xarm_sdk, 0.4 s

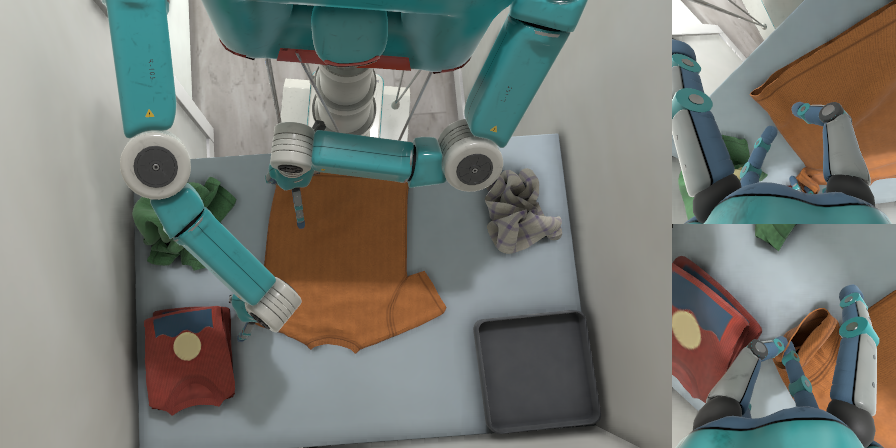R 523 -163 838, 0 -38 -93, 0 93 -38, 0, tips 0 -3 123, 76 0 122, 0 3 127, -75 0 122. L 276 -89 860, 3 -8 -100, -27 96 -9, 28, tips 0 21 123, 96 0 109, 0 -21 123, -96 0 108. Base. Camera 500 17 1932, -13 -1 -99, -8 100 0
right.set_servo_cartesian([522.7, -163.3, 838.4, -157.8, 0.0, -180.0])
right.set_gripper_position(0)
right.move_thumb(0.0, -3.2, 123.4)
right.move_index(76.0, 0.0, 122.0)
right.move_middle(0.0, 3.1, 126.7)
right.move_ring(-75.0, 0.0, 122.3)
left.set_servo_cartesian([275.5, -89.5, 860.5, -174.9, 0.4, -164.2])
left.set_gripper_position(190)
left.move_thumb(0.0, 21.0, 123.2)
left.move_index(96.0, 0.0, 108.5)
left.move_middle(0.0, -20.5, 123.4)
left.move_ring(-96.3, 0.0, 108.2)
base.move(0.0, 0.0, 0.0)

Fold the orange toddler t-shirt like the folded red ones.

right.set_servo_cartesian([522.6, -163.2, 838.5, -157.8, 0.1, -180.0])
right.move_thumb(0.0, 30.2, 90.6)
right.move_index(75.9, 0.0, 122.0)
right.move_middle(0.0, -48.3, 67.7)
left.set_servo_cartesian([274.1, -105.6, 846.0, -179.5, 0.3, -176.6])
left.set_gripper_position(193)
left.move_thumb(0.0, 20.9, 123.8)
left.move_index(96.1, 0.0, 108.4)
left.move_middle(0.0, -20.4, 123.4)
